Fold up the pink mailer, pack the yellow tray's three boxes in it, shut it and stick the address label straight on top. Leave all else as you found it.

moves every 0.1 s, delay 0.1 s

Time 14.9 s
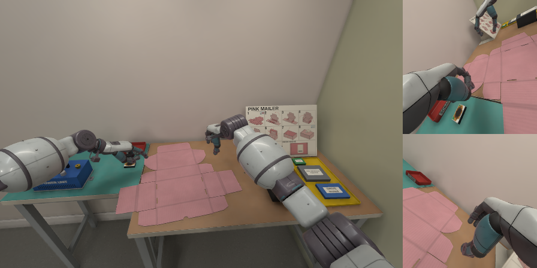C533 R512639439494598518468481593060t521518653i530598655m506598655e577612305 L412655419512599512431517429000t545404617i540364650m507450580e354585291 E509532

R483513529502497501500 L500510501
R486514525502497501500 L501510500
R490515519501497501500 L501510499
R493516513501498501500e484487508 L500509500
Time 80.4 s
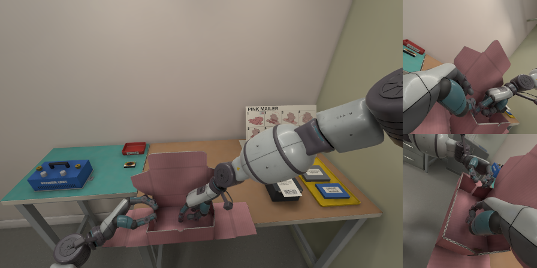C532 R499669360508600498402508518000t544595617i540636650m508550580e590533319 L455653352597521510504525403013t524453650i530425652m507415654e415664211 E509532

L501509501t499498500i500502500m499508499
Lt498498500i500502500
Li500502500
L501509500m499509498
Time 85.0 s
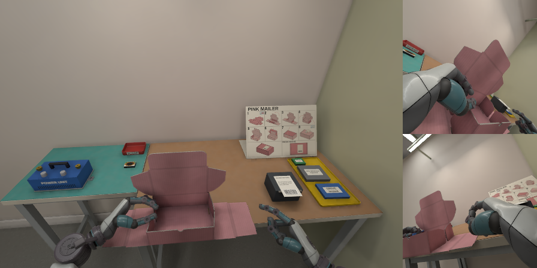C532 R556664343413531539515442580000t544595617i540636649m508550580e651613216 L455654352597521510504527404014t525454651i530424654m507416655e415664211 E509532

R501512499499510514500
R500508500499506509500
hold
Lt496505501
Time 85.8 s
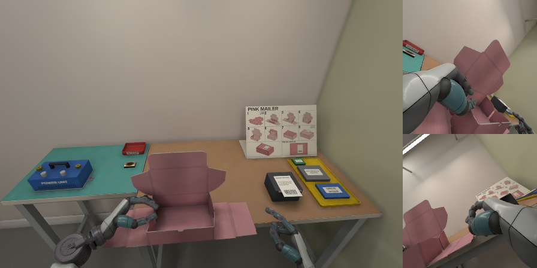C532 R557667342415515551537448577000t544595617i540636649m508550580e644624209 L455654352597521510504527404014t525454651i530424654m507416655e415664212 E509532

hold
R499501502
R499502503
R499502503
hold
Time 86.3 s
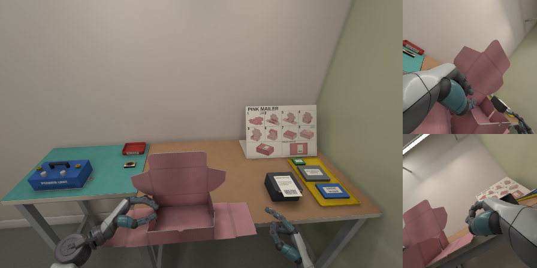C532 R557668343415515551537448577000t544595617i540636649m508550580e643625210 L455654352597521510504527404014t525454651i530424654m507416655e415664211 E509532

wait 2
Rt500495506i499500501m500499503
Rt497474523i496498502m500498520
Rt489435538i493495504m499524558
Rt484405528i492493504m498560567
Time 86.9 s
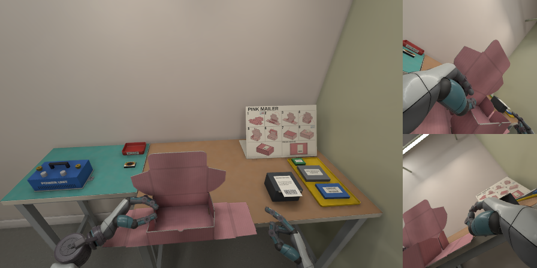C532 R557668343415515551537448577000t544587627i538636650m508548587e643625210 L455654352597521510504527404014t525454651i530424654m507416655e415664211 E509532

Rt483422510i494495502m498572547
Rt487454495m499548514
Rm500527500
Rm500514499
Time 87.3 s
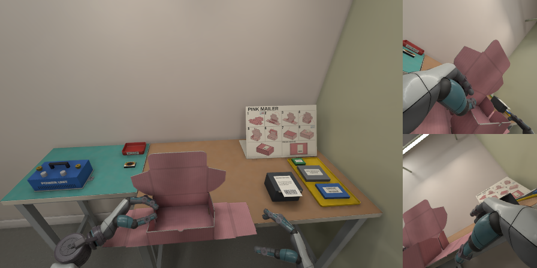C532 R557668343415515551537448577110t525493654i530629654m506617656e643625210 L455654352597521510504527404014t525454651i530424654m507416655e415664211 E509532

hold
hold
hold
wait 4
R498503509501501500500t500508501i500494501m500497499
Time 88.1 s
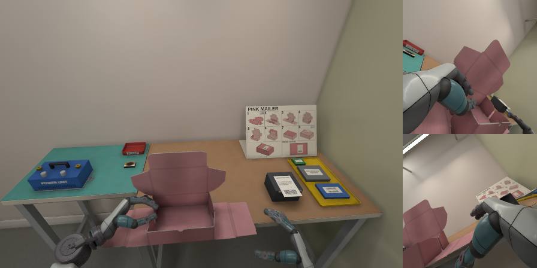C532 R557668343415515551537448577119t521487652i530630653m506630655e643625210 L455654352597521510504527404014t525454651i530424654m507416655e415664211 E509532

R497505517502502500500i500492501m500495499
R496505520502502501500t500506501m500495500
R496504520501502501500m500494500
R496503523
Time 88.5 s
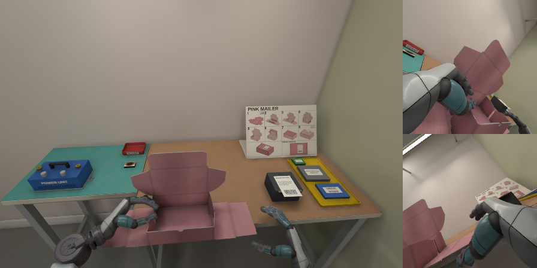C532 R556669349417513553539447575109t522494653i530622655m506625654e640629213 L455654352597521510504527404014t525454651i530424654m507416655e415664211 E509532

R497500524499501500500t500502500i500498500m500499500
R497499520498501501500m500497500
R499497514498501501500t500504501i500498501
R500490507496502502500t500501500i500499500
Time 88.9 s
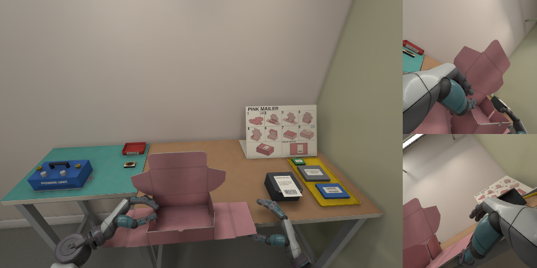C532 R554669358417513554541448575105t522495653i530620655m506621654e636632219 L455654352597521510504527404014t525454651i530424654m507416655e415664211 E509532

R500482503495503503500i500498500m500498500
R499477500494503504500t500502500i500501500
R499474501493503504500t500512502i500495501m500495501 Lt496504501
R497476501491503503500t501521502i500489501m500493500
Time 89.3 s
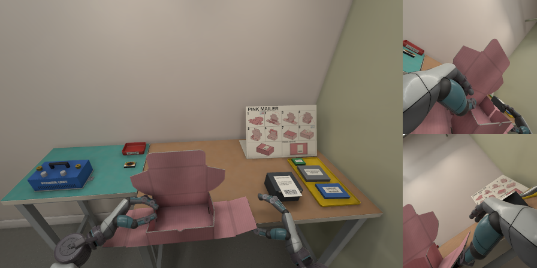C532 R555660359418513556546456577102t520496653i530619655m506618654e636632216 L455654352597521510504527404015t526455651i530424654m507415655e415664211 E509532

R494479501490503502500m500494500e483517475 Lt496502501i500501500
R493486501492502501500t502523499i500487500m500492499e476523477
R494491502495502501500t503519498i500489499m500492499e473524482
R494494501497501501500t502485498i500508498m500503500e470525483 Lt495503500
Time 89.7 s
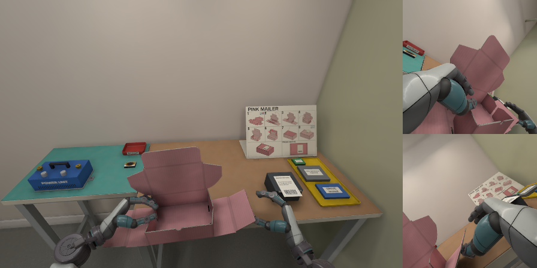C532 R552653359420518557549467581067t520519654i530603656m506608654e630638206 L455654352597521510504527404016t527455652i530425654m507414655e415664212 E509532

R489489502498499501500t502475499i500513499e453534483 Li500499500
R489490503498500501500t503473498 Lt495504501i500498500m499508499
R496496500496502501500t504483498i500503500 Lt495503501i500499500
R494496498493501501500t504490498 Lt495501500i500501500
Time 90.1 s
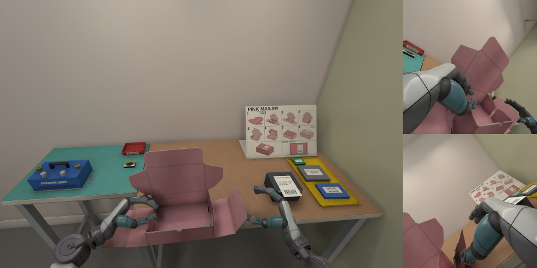C532 R549648359419519556549470582095t520499652i530613655m506613654e610652199 L455654352597521510504527404017t527456652i530423654m508414656e415664211 E509532

R486489499491500500500t503497500i500499500m500499500 Lt495502500
R480488500490499499500t501508501i500495500m500495500 Lt495504500i501500500m498508498
R477492501491497499500t501510501i500495500 Lt495505501i500499500
R475496502494493497500t500509501i500496500
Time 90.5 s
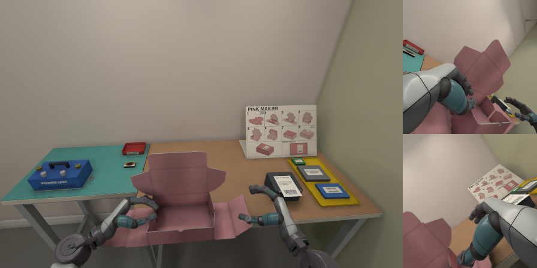C532 R543644358419527552548481586092t522498652i530610655m506610654e581664196 L456654352597521510504526404014t526454651i530424654m508416656e415664211 E509532

R475499502496489495500t500508501i500497500m500498500
R476501502498486495500t499507500i500496500m500496500e528493520
R477502502500485494500 Lt495506501i500499500
R478504502502484493500t500501500i500499500m500499500 Lm498505499
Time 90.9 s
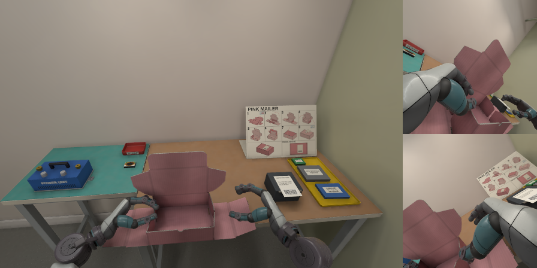C532 R531644358413534536532483593077t521509653i530606655m506606654e584664203 L455654352597521509504526404015t526455651i530423654m508416655e415664212 E509532

R480505502503483494500t500505500i500496500m500498500
R486505502506484494500t500504500i500497500m500499500
R492504503509485494500t500501500i500501500m500501500 Lt496505501i500501500m498506498
R495503503512487494500t500497500i500504500m500503500e515492518
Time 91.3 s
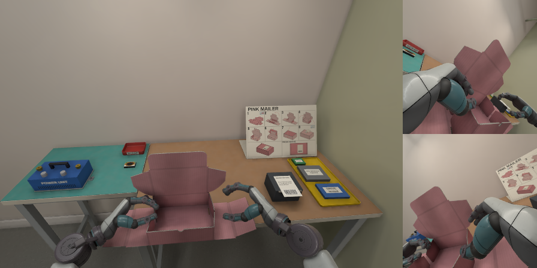C532 R524646357411541518507473596071t521513653i530602655m506604654e599658214 L455654352597521509504526404015t526454651i530423654m508416656e415664211 E509532

R497502502513488495500t500496500i500504500e504497515
R498503502514488495500
R498502503514488495500
R497502504513488495500
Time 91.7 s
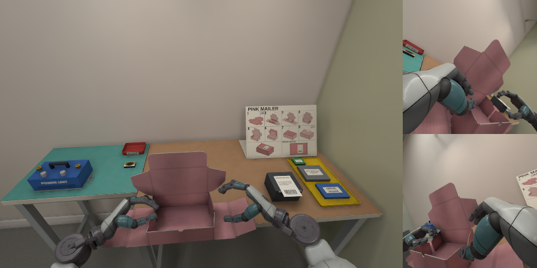C532 R523646357412546510486454588078t521509653i530607655m506607654e602656221 L456654352597521509504526404014t526454651i530424654m508416655e415664212 E509532

R497502504513489495500
R497502505514489494500
R497502506514488494500
R496501506513488495500
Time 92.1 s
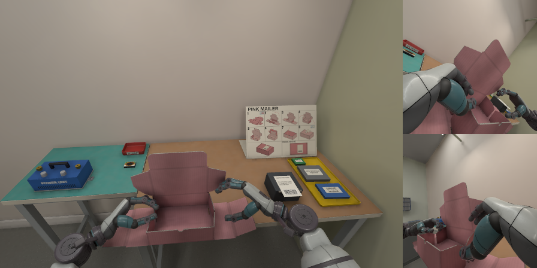C532 R521647358414551506468439572078t521509653i530607655m506607654e599656229 L456654352597521509504526404014t526454651i530424654m508416655e415664212 E509532

R496501506513488495500t500502500i500499500m500499500
R495501507513488494500t500504500i500498500
R494501508513488494500t500502500
R494500508513489495500m500499500
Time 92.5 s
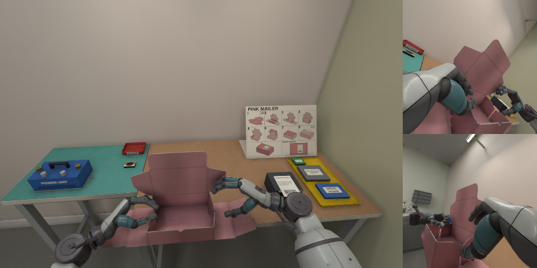C532 R519647360418557502451429551075t521511653i530605655m506606654e597655239 L456654352597521509504526404014t526454651i530424654m508416655e415664212 E509532

R494500508513489495500
R493500507514488494500
R491500507514488494500t500501500i500499500m500499500
R491500508513488494500t500504500i500495500m500496500
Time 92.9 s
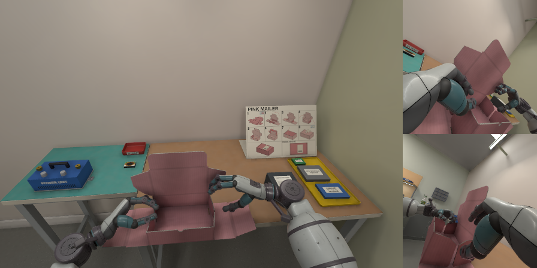C532 R517647363422563501439425525074t521511653i530605655m506605654e595651250 L456654352597521509504526404014t526454651i530424654m508416655e415664211 E509532

R492500508513489494500m500495500
R492500508513489495500t500506500m500498500
R491501507513488495500t500501500
R489502506513491493500t500502500i500497500m500497500
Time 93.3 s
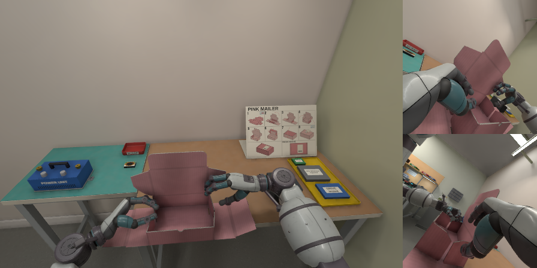C532 R513647366427568502432427498065t522516653i530600655m506602654e592647261 L456654352597521509504526404014t526454651i530424654m508416655e415664212 E509532

R487504504511494491500t500503500m500499500
R485507501510498489500t501514499i500491499m500495499
R483511499509501488500t500501500i500498500m500498500
R486513498508503487500t499501500i500497500m500496500
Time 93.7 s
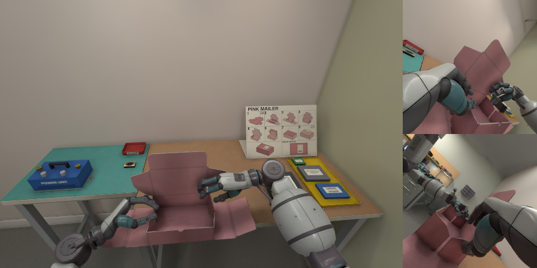C532 R508650367437577509422440482052t522524653i529594654m506598654e591644267 L456654352597521509504526404014t526454651i530424654m508416655e415664211 E509532

R491511499508504486500t499497501i500498501m500496501
R494511499507504485500t500498500m500496500
R495509499507504484500i500497500m500495500
R496509500507505484500i500495500m500495500
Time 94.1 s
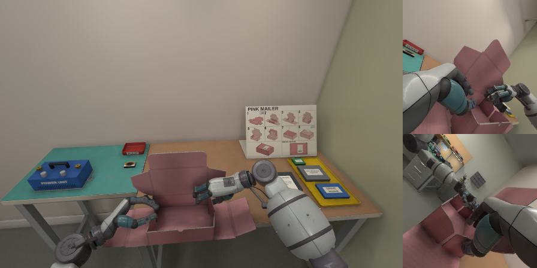C532 R505655367460589523409464481052t521520653i529591655m506593654e596643266 L455654352597521509504526404014t526454651i530424654m508416655e415664211 E509532

R496509500507505485500m500495500
R497510499506505486500t500505500i500497499m500499500
R498510499506505487500t501515499i500492498m500497499
R499510500505505488500t500502500i501500500m500498500
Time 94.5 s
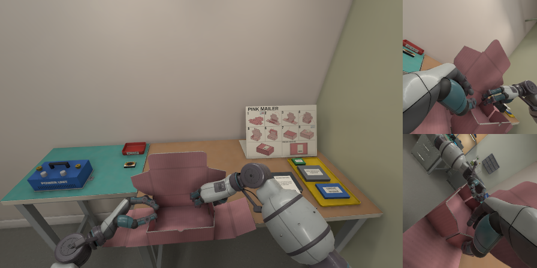C532 R505659367480592534402484485045t521523653i529586654m506589654e598642266 L456654352597521509504526404014t526454651i530424654m508416655e415664211 E509532

R499511500505504490500t500502500i501500500m500499500
R499513500504503493500t501510498i500495499m500497499
R500513501504502495500t502519496i499488497m500494498
R501511501503502496500t502521495i499487497m500493498
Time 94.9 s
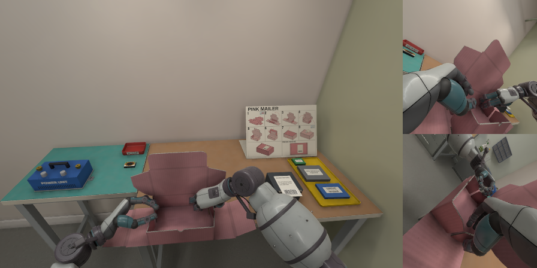C532 R506664367496591542400500491030t521532651i530578653m506584653e599642265 L456654352597521509504527404014t526454651i530424654m508416655e415664212 E509532

R499509501502502497500t503523495i500489497m500493499
R499508501t504520495i500493498m500496499
R499506501501499500500t504521495i500492498m500494499
R500506501501499501500t504519495i500494499m500494499
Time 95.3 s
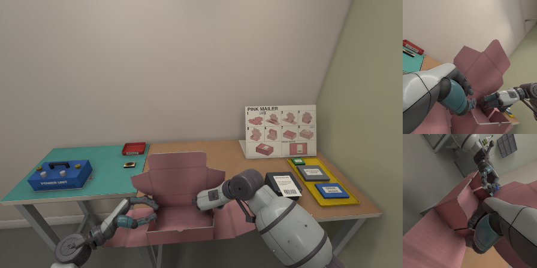C532 R508665368500590545400503493011t519542649i529568650m506578652e599642264 L455654352597521510504526404014t526454651i530424654m507416655e415664212 E509532

R499506500t504518495i500494499m500494500
R498506500500498503500t504518494i500495499m500495499
R498505501499498504500t505518494i500493498m500495499
R498505501499498503500t505519494i500493498m500496499
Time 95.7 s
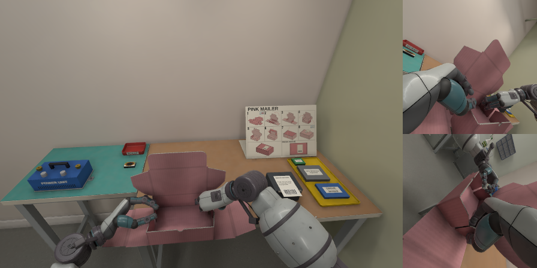C532 R509665368497589546400501491000t519546649i529564650m506570651e601642263 L455654352597521509504526404014t526454651i530424654m507416655e415664212 E509532

Ri500491497m500497500
Rt505520494i499490497m500497500
Ri499489496m500496500
hold
R497507502499499503500t506521492
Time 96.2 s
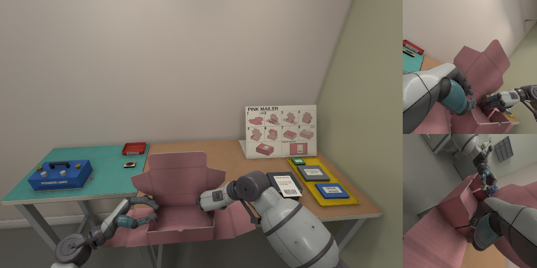C532 R509665368495589546400499490000t519547650i529563651m506567652e601642262 L455654352597521509504526404014t526454651i530424654m507416655e415664212 E509532

R498507502499497505500
R499507502499496507500
R499507502498496507500
R499507502498496507500
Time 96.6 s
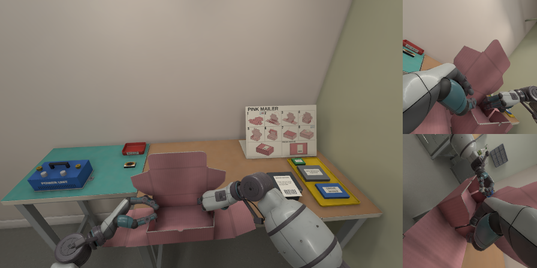C532 R509665368486588545401491487000t519547650i529563651m506567652e602643261 L455654352597521509504526404014t526454651i530424654m507416655e415664212 E509532

R498507503499496507500
R498507502499497505500
hold
hold
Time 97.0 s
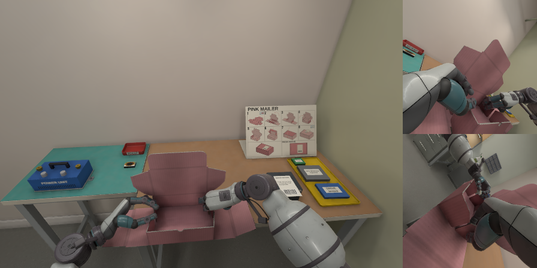C532 R509665368478587543403484483000t519548650i529564652m506568652e602643259 L455654352597521509504526404014t526454651i530424654m507416655e415664212 E509532

Rt505517494i500491496
Rt502507498i500496498m500499499
Rt500499500i500501500m500501500
hold
Ri500501500m500501500
Rt501500500i500501500m500501500
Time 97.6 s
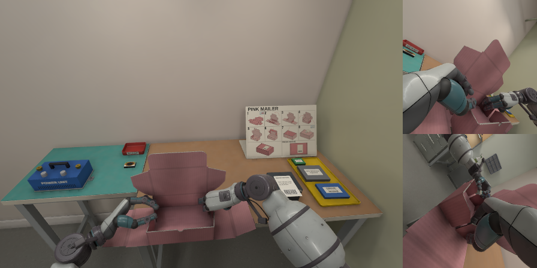C532 R509665368478588543403484483001t518545650i529565652m506568652e602643259 L455654352597521509504526404014t526454651i530424654m507416655e415664212 E509532

Rt501499500i500502500m500503500
R498502502t501498500i500503500
Rt502498500
R498501501504500500500
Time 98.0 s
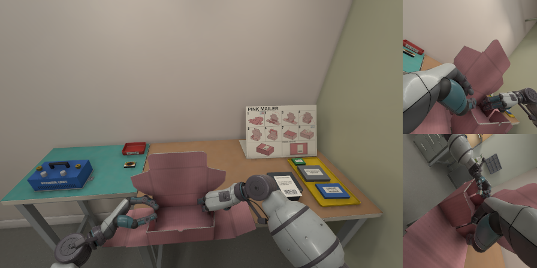C532 R509666368477588543403484482006t518543650i529567651m506571652e602643259 L456654352597521509504527404014t526454651i530424654m507416655e415664212 E509532

R499501500508501500500
R500500500511501500500
R500498501514501500500
R500496502515501499500t500501500
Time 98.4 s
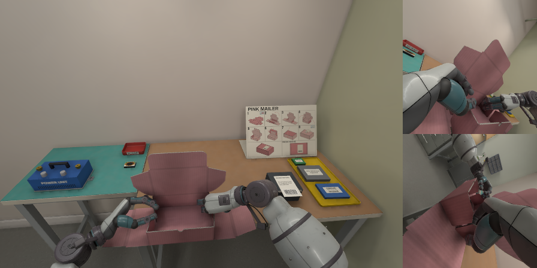C532 R509665368478581554403486481008t520542650i529568652m506571652e603645255 L456654352597521509504527404014t526454651i530424654m507416655e415664211 E509532

R499497501514502499500t502495503i501508503m500503502 Lt496504501m499506499
R499498501513502499500t502498503i501504503m500500502 L500508499t496506501i500499500m499505499
R499501500512501499500t501500502m500498502 L500507499t496509501i500496500m499503499
R500502500508500500500t500504501i500497501m500496501 L501501500t496512502i500494500m499501499
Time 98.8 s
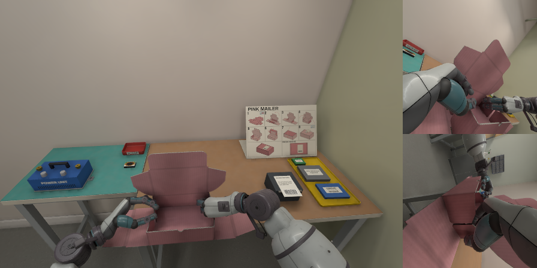C532 R509663369481568570402491482014t521539653i530573654m506573654e604648248 L455654352597521509504526404015t526455651i530423654m508416655e415664211 E509532

Rt500505500i500495500m500495500 L501494500t495513502
R500502501t500505500i500494500m500494500 L501488500t495513502i500497501m498500500
Rt500505500i500494500 L501485500t496509501
R500503499t501500500i500497500m500499500 L498486498500499500500t498507500i500496500m499496500
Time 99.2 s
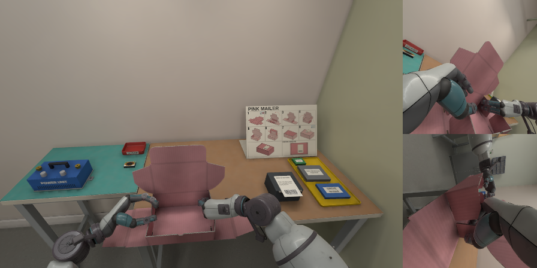C533 R509663369481565574402492481003t521544653i530568655m506567655e605649244 L456650352597521509503524403031t521468653i530417655m506417655e413663211 E509532

R500504499t501503499i500498499m500499499 L494489495501498500500t500506500i500493500m500493500
R500505499t502507498i500496498m500497498 L486492490502497500500t501507500i500491500m500491500
R500506499t502511497i500495498 L477493484502496500500t501508500i500490500m500490500
R500507500i500496498 L472494481502496500500t501510500i500490500m500490500
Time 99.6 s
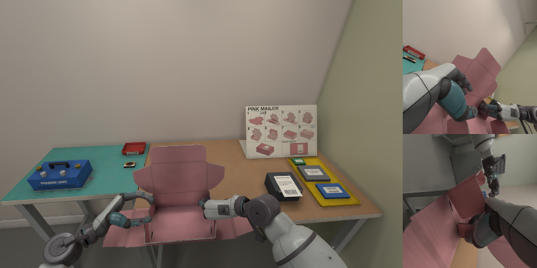C532 R509664369480565574402492481000t521546653i530565654m506566654e605649244 L452645349597521513507526404047t521476653i530409655m505408655e412663208 E509532

R500508500t502510497i500495498m501495498 L470497480502496500500t500510500i500489500m500489500
R500510500 L471500482502495500500t500511500i500489500m500489500
R500511501i499494498 L474503485504492501500t500511500i500489500m500489500e495492472
R501513502m500496499 L476506486505490501500t500511500i500489500m500489500e496491470
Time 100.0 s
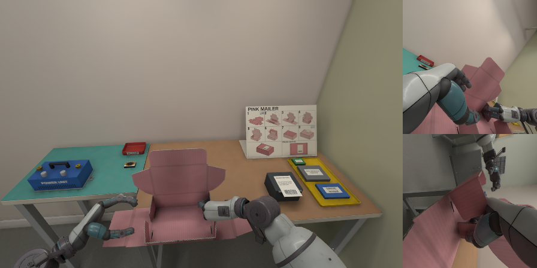C532 R509665369480564574402492481000t520547653i530565654m506566654e605649244 L439643341595521521514530406074t521489653i530394655m505394655e411661198 E509532

R501514502 L476510486505490501500t500511500i500490500m500489500e499490470
R501514503 L476515488505489501500t500511500i500490500m500490500e500490471
L476519489505489501500t500509500i500492500m500492500e501491473
L476523489506489501500e506493476
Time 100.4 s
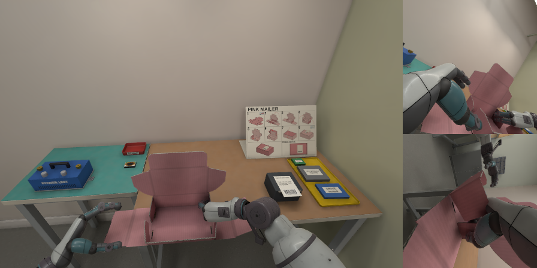C532 R509666369480564574402492481000t519547652i529565654m506566654e605649244 L428648336590521538528538412103t521504653i530380655m505380655e410656185 E509532

L477524490506489501500e511496480
L477528490505489501500e516498485
L476532491505489501500e524503491
L476534492506489501500e536509499
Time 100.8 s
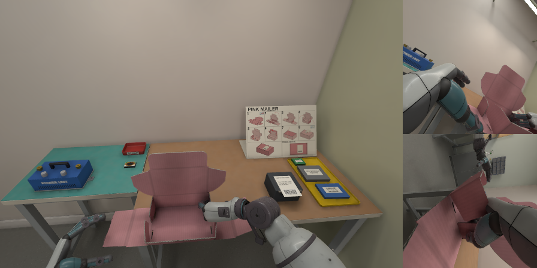C532 R509666369480565574402492481000t519547652i529565654m506566654e605649244 L417659331582519555542546422109t521507653i530377655m505378655e414654176 E509532

L477537493505489501500e541512506
L486526496503493501500e528508507
L495511500e510503503
L500502502500500500500e501501501
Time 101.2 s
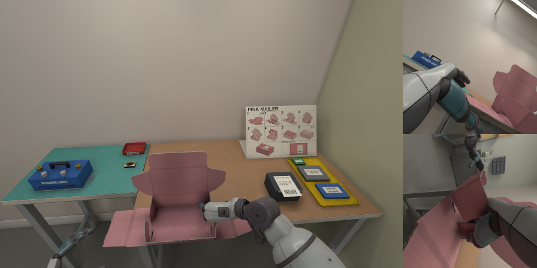C532 R509666369480565574402492481000t519548652i529565654m506566654e605649244 L408670328574515566551552431109t521507653i530377655m505377655e429658178 E509532

hold
hold
R500515504 L500501502
R500516504
R500518504
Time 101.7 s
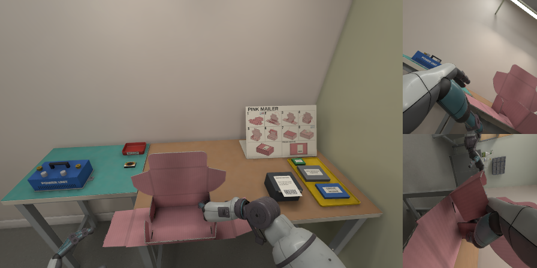C532 R509666369480565574402492481000t519547652i529565654m506566654e605649244 L408670328574515566551552431109t521507653i530377655m505377655e429658178 E509532

R500518504
R501519504
hold
R500519504
hold
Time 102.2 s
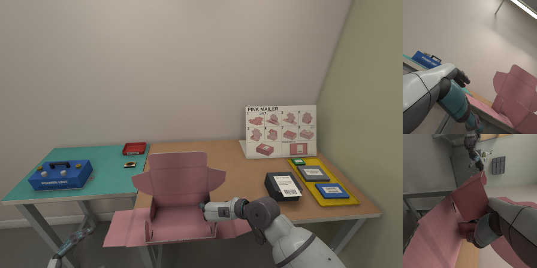C532 R509666369480565573402492481000t517548652i529566654m506566654e605649245 L408670328574515566551552431109t521507653i530377655m505377655e429658178 E509532

hold
R500519504
R500521504
R500522504
hold
R500522504
R500523504
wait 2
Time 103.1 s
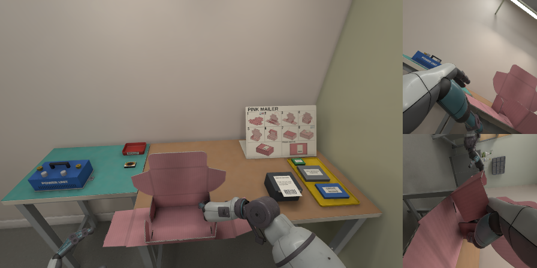C532 R509666369480566573402491481000t516548652i529566654m506567655e605649245 L408670328574515566551552431109t521507653i530377655m505377655e429658178 E509532

hold
hold
Rt506510498i500492497 L510484507496504499500t500498500i500502500m500502500
Ri500491497m500494498 L519467510491509498500t500495500i500505500m500506500
Rt507511497 L522462511490511497500t500492500i500508500m500509500e438478487
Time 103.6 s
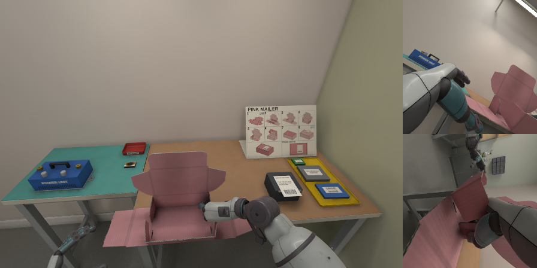C532 R509667369480566572402491481000t516549652i529566655m505567655e605649245 L413663330578518560547547425104t521504654i530380655m505380655e420655175 E509532

L522466511490512497500t500490500i500509500m500510500e434476495
L523470512490512497500t500490500i500510500m500510500e435475504
L523473513490511497500t500490500i500510500m500510500e436473511
L523478514491511497500t500491500i500508500m500505500e438473518
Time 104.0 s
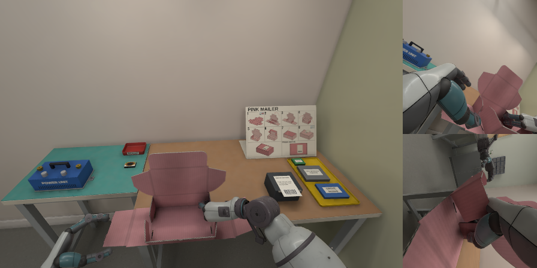C532 R509667369480566572402491481000t516549651i529566655m505567655e605649246 L422651332587521544536534413082t521494654i530391655m505392655e399647175 E509532

L522482514491511498500t500498500i500503500m500505500e441473525
L521486515490511498500t500498500i500502500e446474531
L522490516490511497500t500502500i500500499m500501500e453475535
L523495517491510497500t500496499i500503499m500501499e462480537
